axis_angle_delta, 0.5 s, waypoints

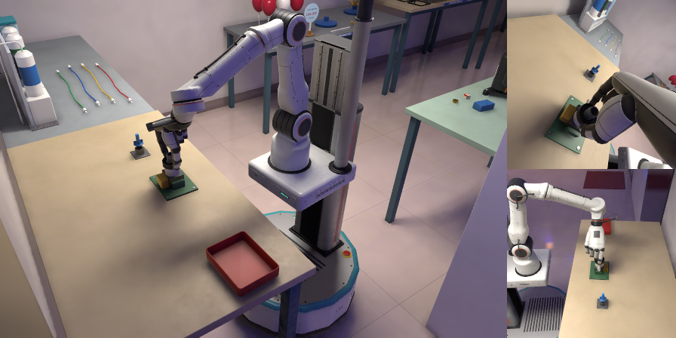R 514 -104 102, -1 1 -100, -11 -99 -1, 32, tips 23 29 177, 22 102 178, 9 63 90, -14 58 81, -31 59 73. Base. Camera 1058 938 866, -54 -62 -57, -76 65 1

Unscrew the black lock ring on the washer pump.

position: -0.2 -0.1 -0.1; rotation: 0.00 -0.02 1.00 49.2; gripper: 1.7; thumb: 0.1 3.2 -0.8; index: 0.3 -3.1 -0.8; middle: 0.0 0.1 -0.2; ring: 0.0 0.3 -0.2; little: 0.0 0.0 -0.1
base: 0.0 0.0 0.0
